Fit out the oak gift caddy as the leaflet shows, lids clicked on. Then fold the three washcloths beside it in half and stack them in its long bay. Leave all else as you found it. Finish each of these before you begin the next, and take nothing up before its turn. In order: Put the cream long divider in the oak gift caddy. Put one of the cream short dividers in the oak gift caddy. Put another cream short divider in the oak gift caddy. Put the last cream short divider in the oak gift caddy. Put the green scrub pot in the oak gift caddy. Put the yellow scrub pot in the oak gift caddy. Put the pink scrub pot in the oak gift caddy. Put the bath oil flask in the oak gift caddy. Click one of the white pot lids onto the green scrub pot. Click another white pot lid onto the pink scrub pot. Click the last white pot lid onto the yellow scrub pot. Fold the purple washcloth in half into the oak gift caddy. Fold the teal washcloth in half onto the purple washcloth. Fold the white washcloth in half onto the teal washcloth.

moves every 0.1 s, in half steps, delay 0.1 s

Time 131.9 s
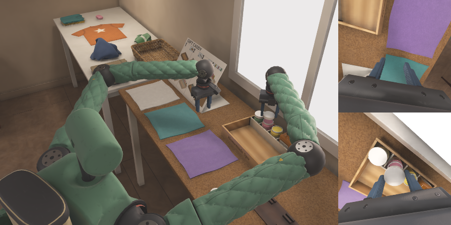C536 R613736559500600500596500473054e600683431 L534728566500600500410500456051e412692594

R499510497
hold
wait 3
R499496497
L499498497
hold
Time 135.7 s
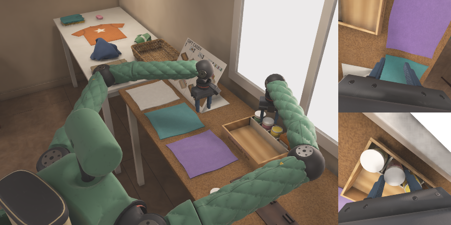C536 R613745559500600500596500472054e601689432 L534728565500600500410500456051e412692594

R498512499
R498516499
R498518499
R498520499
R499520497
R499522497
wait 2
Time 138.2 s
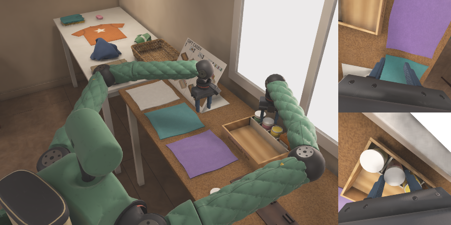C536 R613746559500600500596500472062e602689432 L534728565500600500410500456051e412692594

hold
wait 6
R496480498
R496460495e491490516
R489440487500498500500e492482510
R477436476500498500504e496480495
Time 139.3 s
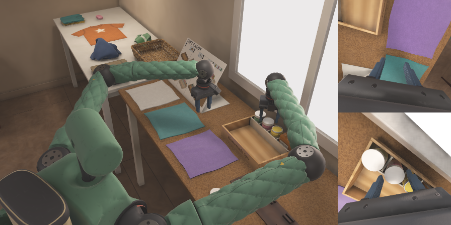C536 R613743559500600500596500472063e601688431 L534728565500600500410500456051e412692594

R459456454500494500500e507488472
R443480434500492500506e515496451
R436496421500492500500e519504440
R432502421500492500503e517508443
R432502421500492500500e516508447
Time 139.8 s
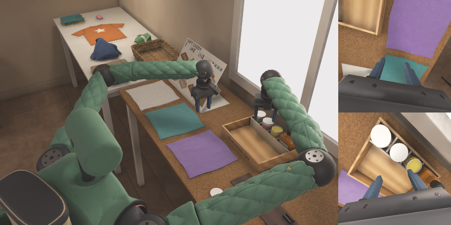C536 R603734546500600501597500477069e604683419 L534728565500600500410500456051e412692594

R434502425499492502500e512506449
R433504422499492502500e511508451
R433504422499494502500e510510453
R434504420499496502500e509510450
R438506422499498502503e507510454
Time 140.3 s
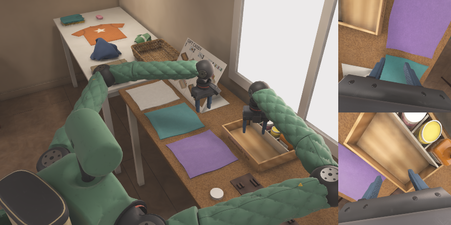C536 R586735526500600501599500484072e608682401 L534728565500600500410500456051e412692594

R437508420e506510451
R435508419
R437508420
R437508420
R436506421e501506457
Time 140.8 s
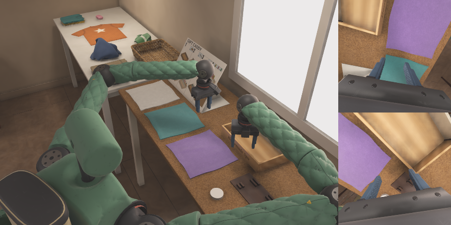C536 R570738505500600501599500485075e609684385 L534728565500600500410500456051e413692594

R435508419e499504456
R437506420e498506458
R437508420
R438506422
R438508422
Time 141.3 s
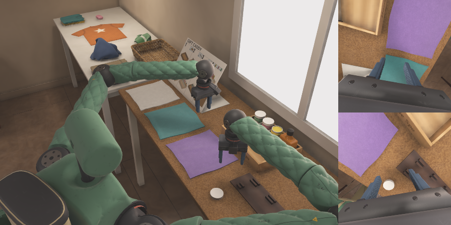C536 R554740485500600501599500485075e609685371 L534728565500600500410500456051e413692594

R438514422e497512464
R443524425e495512468
R459540450
R478554474
R490554490
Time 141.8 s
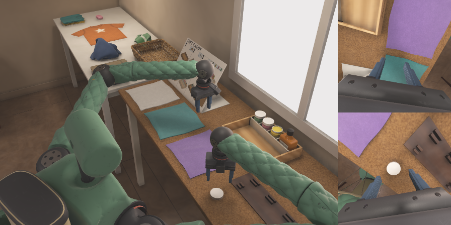C536 R541746467500600501599500484075e608689360 L534728565500600500410500456051e413692594

R496538498
R497520501
hold
hold
hold
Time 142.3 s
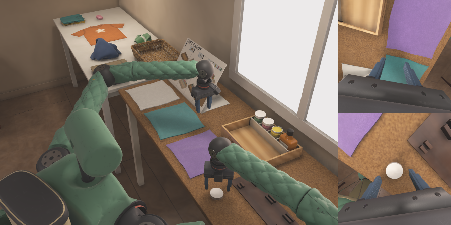C536 R540755465500600500599501484075e609693361 L534728565500600500410500456051e413692594

hold
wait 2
R496498503
hold
hold
R496496498
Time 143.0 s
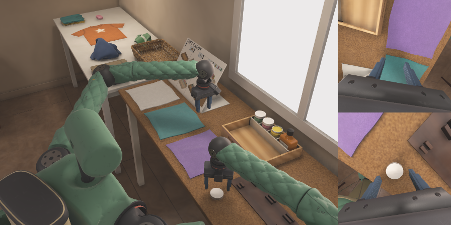C536 R540755466500600500599501485075e609693361 L534728565500600500410500456051e413692594

hold
R498500499
R497506501
R497514501
R496522500499500497500
R496526500e504506514
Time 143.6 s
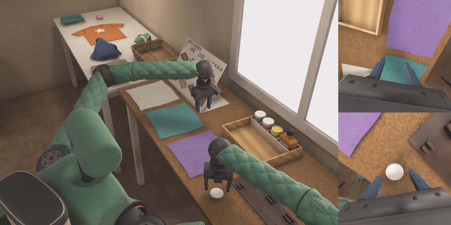C536 R540758466500600500599500485075e609694361 L534728565500600500410500456051e413692594

R496524500
R497518501
R497514501
R497510501
hold
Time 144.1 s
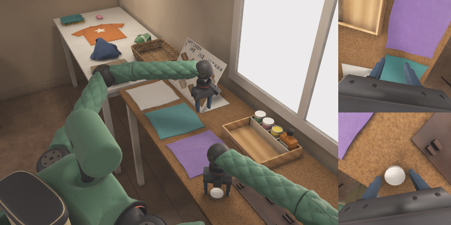C536 R540764466501600500599499484075e610695363 L534728565500600500410500456051e413692594

hold
R498496499
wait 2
R497498501500500500460
R497498501500500500460
R497496501500500500460
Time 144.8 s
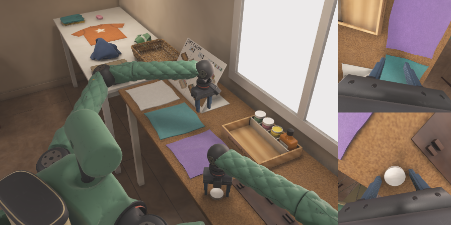C536 R540764466501600500599499484075e610696363 L534728565500600500410500456051e413692594

R496496498500500500460
R496496498500500500490
R498498499500500500490
R497498501498500499490
hold
